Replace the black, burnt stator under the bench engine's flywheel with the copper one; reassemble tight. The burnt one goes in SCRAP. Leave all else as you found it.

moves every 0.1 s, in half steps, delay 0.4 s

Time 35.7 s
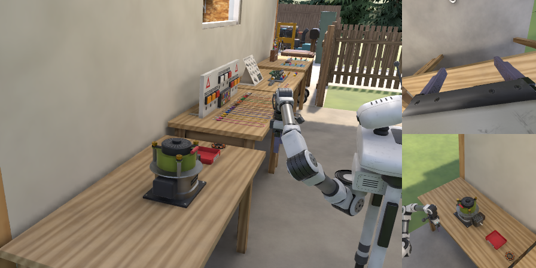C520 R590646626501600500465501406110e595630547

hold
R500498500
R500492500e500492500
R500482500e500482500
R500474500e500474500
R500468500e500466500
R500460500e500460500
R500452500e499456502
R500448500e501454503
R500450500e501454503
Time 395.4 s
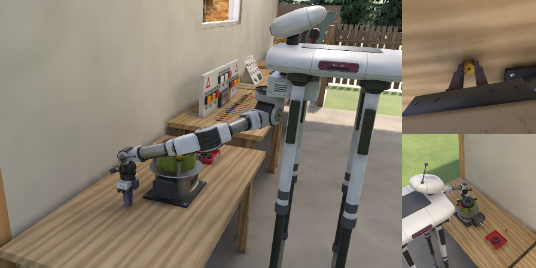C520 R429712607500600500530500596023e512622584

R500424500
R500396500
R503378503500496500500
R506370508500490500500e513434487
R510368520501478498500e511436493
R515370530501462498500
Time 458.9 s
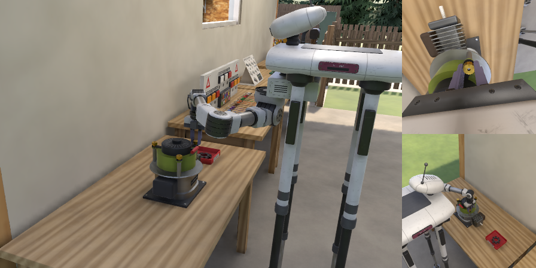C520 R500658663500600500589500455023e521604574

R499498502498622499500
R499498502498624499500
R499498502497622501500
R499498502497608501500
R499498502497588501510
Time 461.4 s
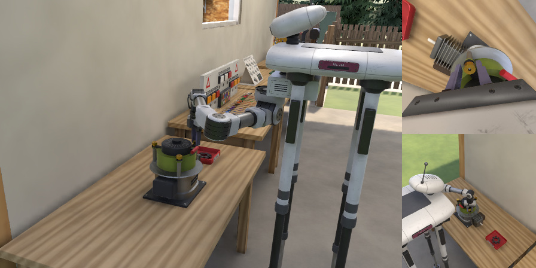C520 R500658664500600500554500416033e520606575

R502500501500386500500
R500500500502384501500
R500500500502384501500
R500500500502388501500
R500500500500400500500
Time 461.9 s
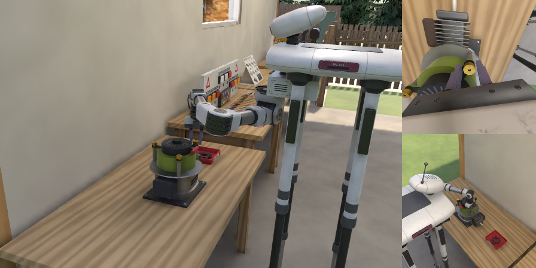C520 R500658663500600500600500505033e520602575

R500500500500418500479
R500500500500452500500
R500500500500482500500
hold
hold
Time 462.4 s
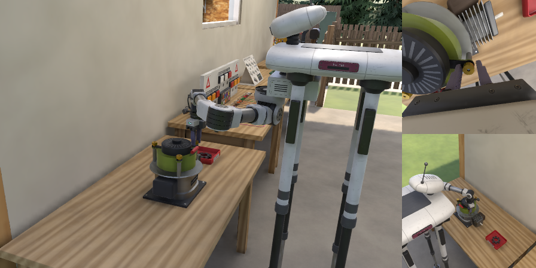C520 R500658664500600500549500587033e521597575

hold
R501500503502506501500
R501500503502534501500
R501500503500566500500
R501500503500592500500
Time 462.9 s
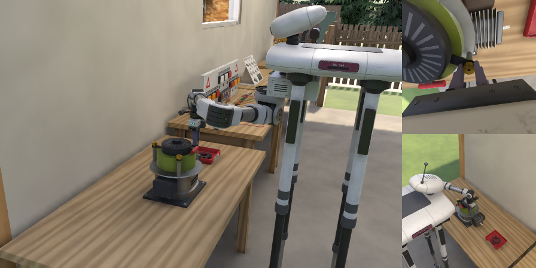C520 R500658663500600499529501596023e521595575

R501500503500606500500e496528501
R501500503498614499500
R499500502498616499500
R499500502498618499500
R499500502498616499500
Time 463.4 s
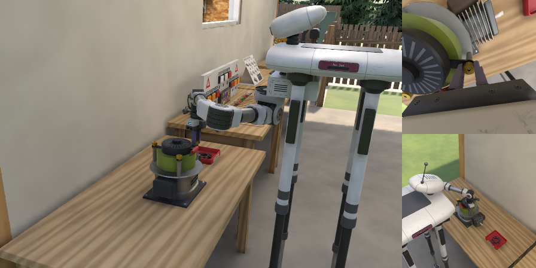C520 R500658663500600500565500576023e521597574

R499500502498616499500
R499500502498616499500
R499500502498616499500e495520503
R499500502498616499500
R499500502498618499500
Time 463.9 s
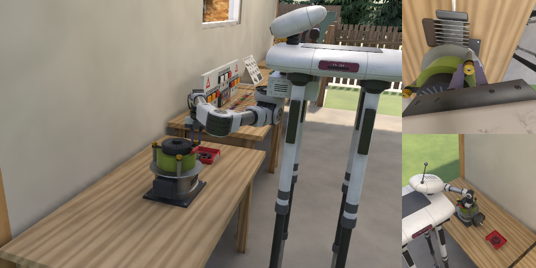C520 R500659663500600500599500484023e521602574

R499500502498618499500
R499500502498616499500
R499498502497614501500
R499498502497606501500
R499498502497592501500
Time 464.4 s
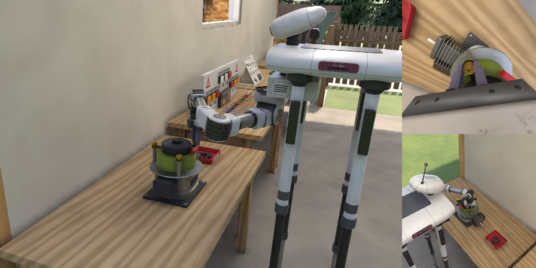C520 R501659663500600500536500407023e520607574

R499500502497572501500
R499500502500554500500
R499500502500532500500
hold
hold
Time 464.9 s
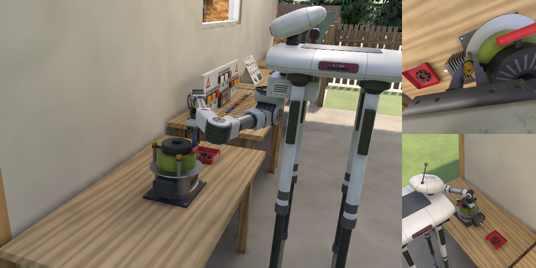C520 R501659663500600500446500416023e520610574

R499500502500506500512
hold
hold
hold
R500496500
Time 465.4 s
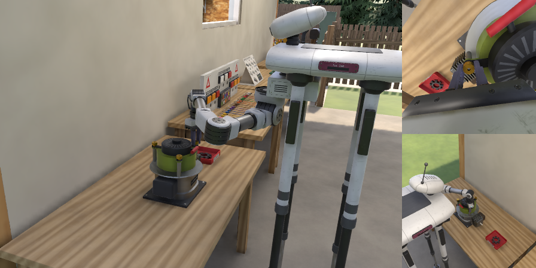C520 R500659663500600500428500430024e520610575

R501484498
R501466498
R502436501e503434503
R502410501500500500540e504416506
R509392499500500500540
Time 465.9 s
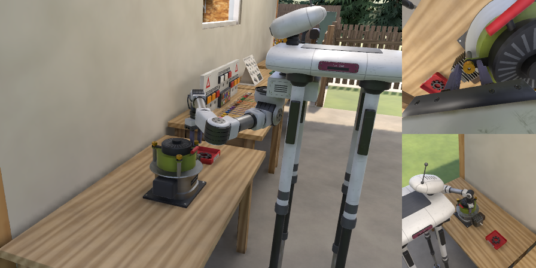C520 R500658664500600500427500432036e520610575

R516392497500500500540
R518412497498500499540e516434503
R518438497498500499537e525430500
R514468496e522456497
R509488497e512484495
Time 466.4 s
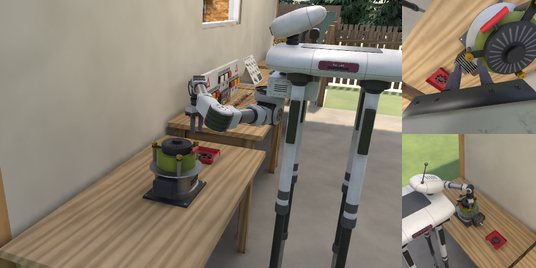C520 R501640663500600500427500432036e521596575

hold
hold
R500502500
hold
hold
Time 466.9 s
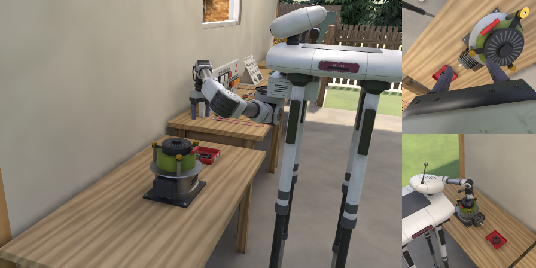C520 R505625662500600500427499432080e525583575

hold
hold
hold
hold
hold
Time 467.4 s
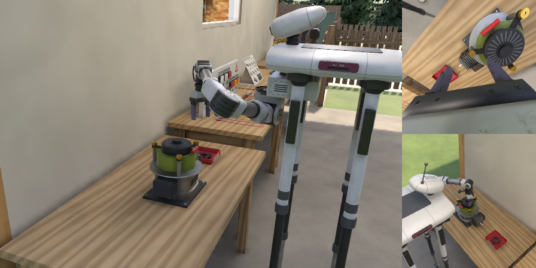C520 R505625662500600500427500432080e525583575

hold
hold
hold
hold
hold
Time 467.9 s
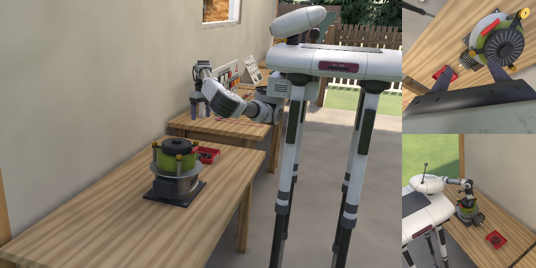C520 R505625662500600500427500432080e525584575

done
